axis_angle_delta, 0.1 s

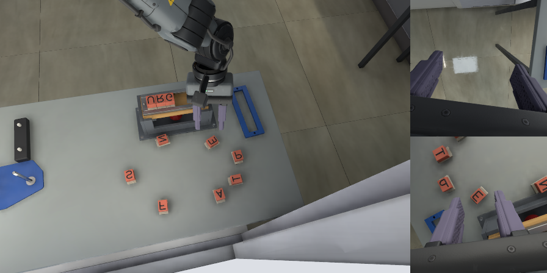R 324 -339 938, 36 -12 -92, -48 -87 -7, 44. L 505 91 1130, 11 -13 -99, -49 -87 6, 94. Base. Camera 564 -507 1536, -33 22 -92, 45 89 5

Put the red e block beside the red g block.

right position: 0.6 0.3 -1.1; rotation: -0.25 0.44 0.86 9.2
left position: 0.0 0.0 0.0
base: 0.0 0.0 0.0
